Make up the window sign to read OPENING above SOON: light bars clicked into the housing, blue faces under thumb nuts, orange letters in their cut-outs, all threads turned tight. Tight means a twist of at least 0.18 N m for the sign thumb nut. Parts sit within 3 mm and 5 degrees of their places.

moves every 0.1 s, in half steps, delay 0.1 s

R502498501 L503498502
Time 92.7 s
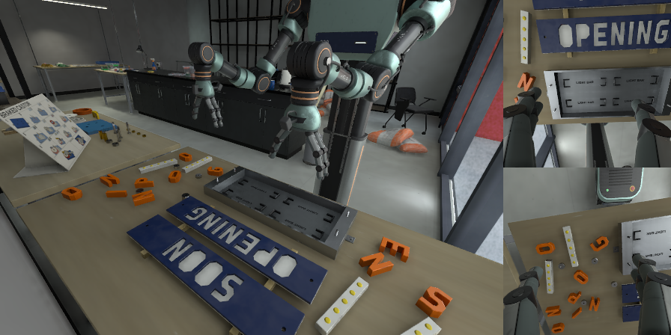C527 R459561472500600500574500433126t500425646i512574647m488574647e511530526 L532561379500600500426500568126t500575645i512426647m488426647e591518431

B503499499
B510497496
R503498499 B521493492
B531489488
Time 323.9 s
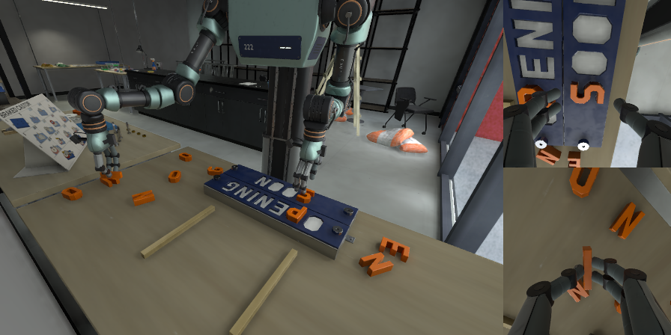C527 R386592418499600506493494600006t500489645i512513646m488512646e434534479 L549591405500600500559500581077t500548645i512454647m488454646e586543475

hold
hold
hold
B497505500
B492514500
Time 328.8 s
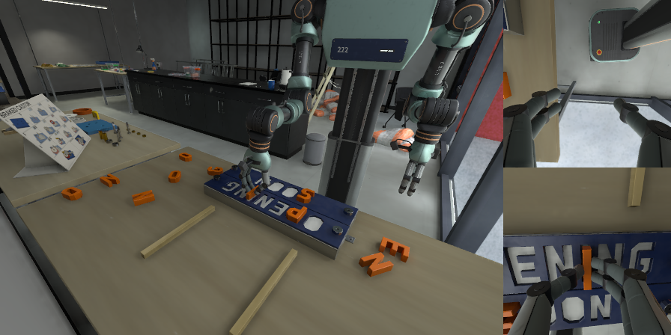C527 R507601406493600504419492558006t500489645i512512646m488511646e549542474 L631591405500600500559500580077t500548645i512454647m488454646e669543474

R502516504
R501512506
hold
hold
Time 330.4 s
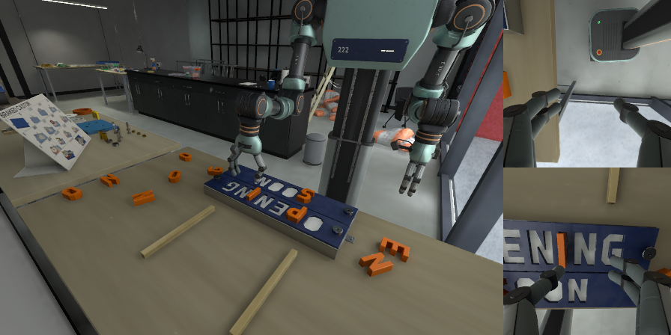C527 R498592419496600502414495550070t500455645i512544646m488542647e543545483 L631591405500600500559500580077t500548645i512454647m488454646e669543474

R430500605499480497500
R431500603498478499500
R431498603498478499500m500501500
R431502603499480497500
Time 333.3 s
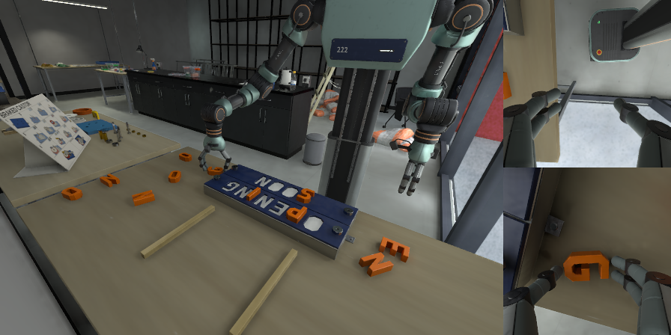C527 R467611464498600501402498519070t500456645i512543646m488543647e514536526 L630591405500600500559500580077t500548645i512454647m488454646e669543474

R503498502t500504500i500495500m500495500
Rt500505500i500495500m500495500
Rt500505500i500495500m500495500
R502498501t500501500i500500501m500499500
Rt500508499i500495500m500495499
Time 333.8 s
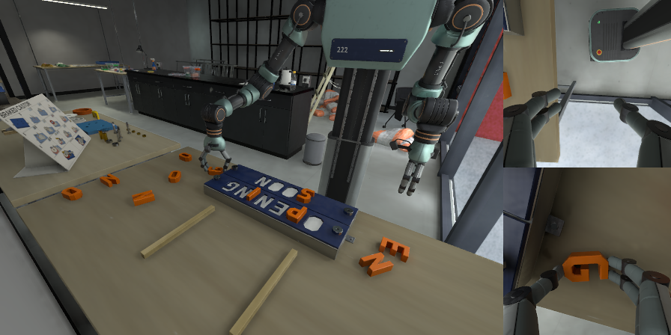C527 R467612464498600501402498519060t500460645i512537647m488537646e515536526 L631591405500600500559500580077t500548645i512454647m488454646e669543474

Rt500516497i500489498m500489498
Rt500521496i500483497m500484497
R502492501i500484497
R503482499t500521496i500483497m500483497
R503464499499500502500
R504446498499494502500
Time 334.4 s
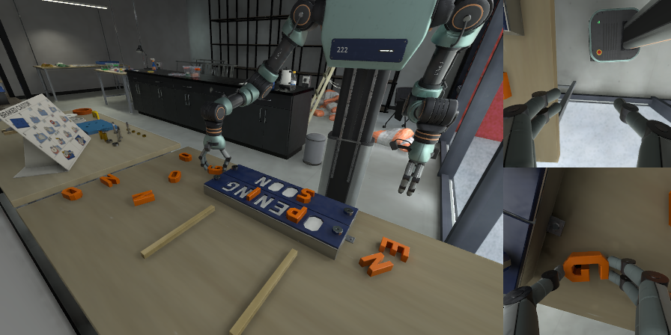C527 R467608464498600501402498519059t500461645i512537646m488537646e514535527 L630591405500600500559500580077t500548645i512454647m488454646e669543474

R512424479500468500500
R526414455500440500500
R537436426500428500500
R546466403500424500500
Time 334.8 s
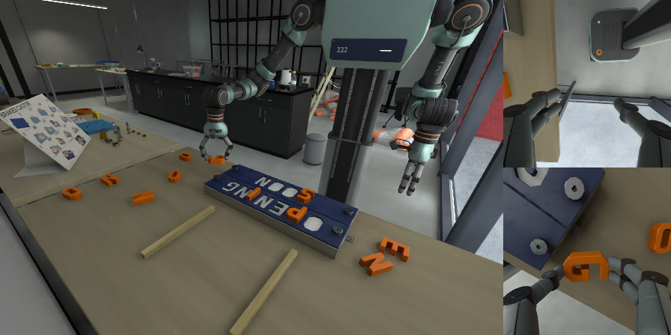C527 R471594457497600500401497488059t500461645i512537646m488537646e511533528 L630591405500600500559500580077t500548645i512454647m488454646e669543474

R551486392500424500500
R552494393502426501500
R551498399502428501500
R546500406500434500500
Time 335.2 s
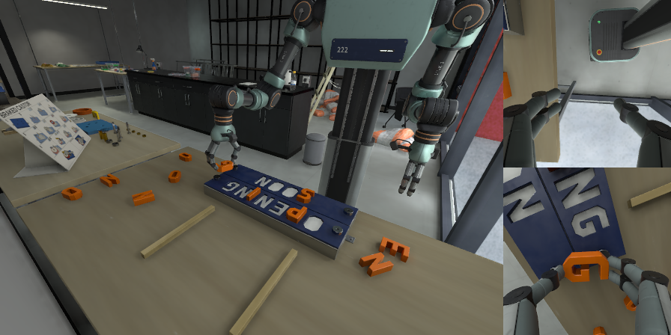C527 R481591434498600499422498437059t500461645i512537646m488537646e521542505 L631591405500600500559500580077t500548645i512454647m488454646e669543474

R532506437500460500500
R517512468500486500500
R507510490
hold
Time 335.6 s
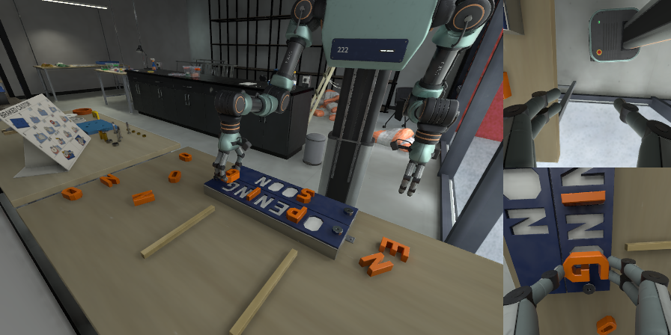C527 R487593421499600499440498420059t500461645i512537646m488537646e529543489 L631591405500600500559500580077t500548645i512454647m488454646e669543474

hold
hold
R502520501497500501500t500525494i500480496m500481496
R501542503t500530492i500476495m500477495
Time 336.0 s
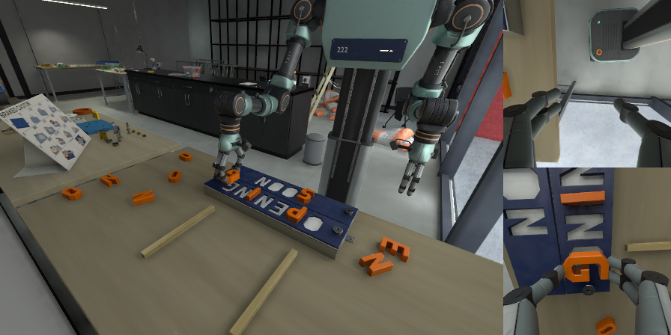C527 R487595422499600498440497420059t500461645i512537646m488537646e530544490 L631591405500600500559500580077t500548645i512454647m488454646e669543474

R501538503t500531491m500476495
R502522501i500476494
R503516502t500531492
R502516504
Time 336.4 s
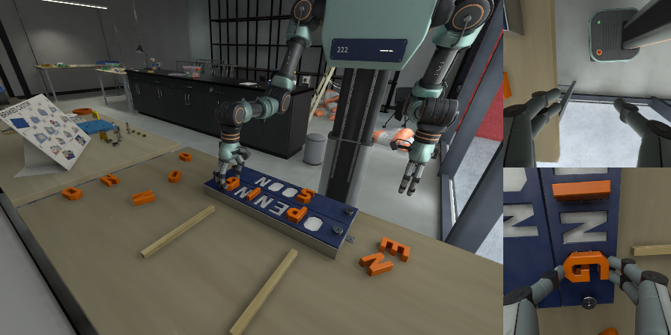C527 R487602422498600497440497420058t500461645i512537646m488537646e530544490 L631591405500600500559500580077t500548645i512454647m488454646e669543474

R502512504
R502510504
hold
hold
R502506504t500516497i500487498m500488498
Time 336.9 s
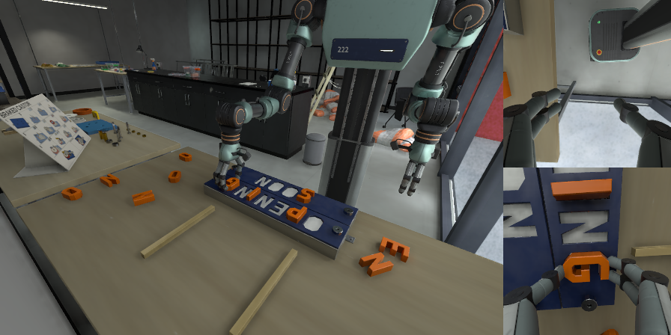C527 R487602422498600497440497420058t500461645i512537646m488537646e530544490 L631591405500600500559500580077t500548645i512454647m488454646e669543474

R502502501t500501500i500500501m500500501
R502500501501500498500t500499500i500501500m500501500
Rt500498500i500502500m500502500
R502496501t500497500i500503500m500503500
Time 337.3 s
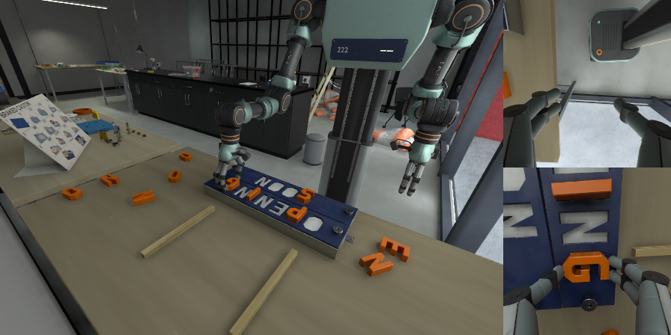C527 R487602422499600498440498420063t500459645i512539647m488539647e530544490 L631591405500600500559500580077t500548645i512454647m488454646e669543474

R502490501500500500500t500493500i500508500m500508500
R502482501t500493500
R501472503503500499500t500495501
R501462503t500499501i500502500
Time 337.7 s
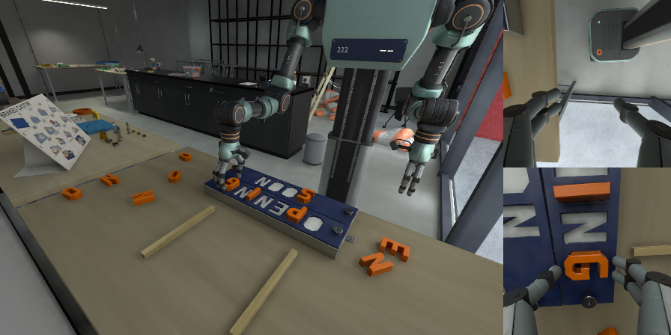C527 R487599422500600499440499420077t500452645i512546647m488546647e530544489 L631591405500600500559500580077t500548645i512454647m488454646e669543474

R502458501
R502466501
R502476501
R502486501
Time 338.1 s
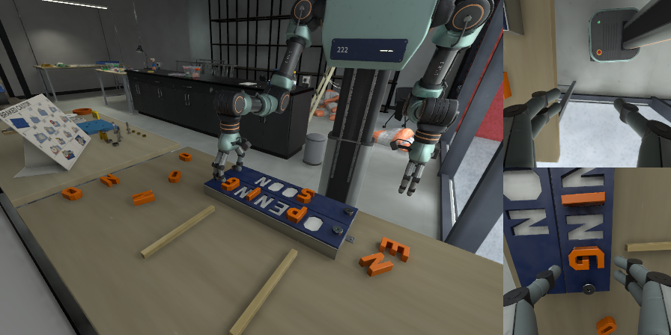C527 R487592422500600499440499420077t500453646i512547647m488547647e529543489 L631591405500600500559500580077t500548645i512454647m488454646e669543474

hold
hold
hold
R483498525t500508500i500492500m500491500
R464498550t500504500i500497500m500497500
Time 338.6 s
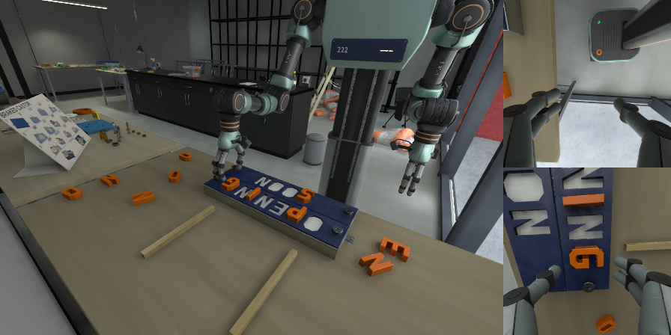C527 R487591422500600500440499420077t500453646i512547647m488547647e529543489 L631591405500600500559500580077t500548645i512454647m488454646e669543474

R443498578498498499500t500515498i500489499m500489499
R424498599t500504500i500495500m500495500
R418500609500498500500t500503500i500495500m500495500
R418500609t500509499i500492500m500492500
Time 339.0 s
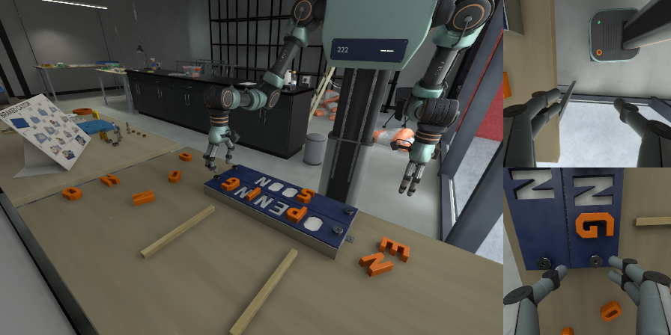C527 R475591437500600499441499420057t500464645i512538646m488538646e517540504 L631591405500600500559500580077t500548645i512454647m488454646e669543474

R420498605499498502500t500501500i500499500m500499500
R421496604t500499500
R419498607
R420498605
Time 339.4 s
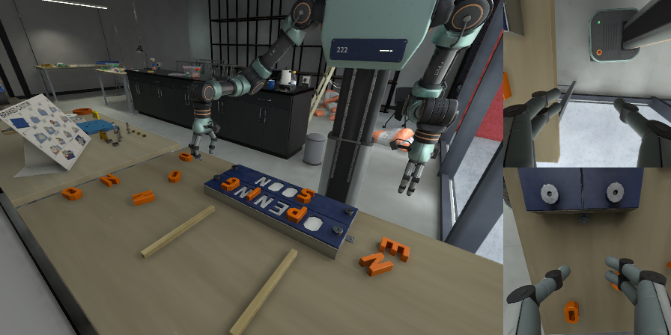C527 R456592460499600499442499419052t500466645i512535646m488534646e503528526 L630591405500600500559500580077t500548645i512454647m488454646e669543474

R420498605500498500500
R421502604t500499500
R427516598499498502500
R433530590
